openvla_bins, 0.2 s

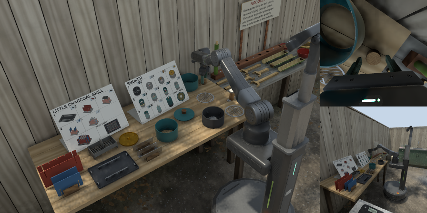R 338 -210 2400, 7 80 60, 40 -58 71, 71. Base. Camera 1331, -8 -80 -60

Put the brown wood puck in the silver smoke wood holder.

128 131 130 128 128 128 164 128 128 128
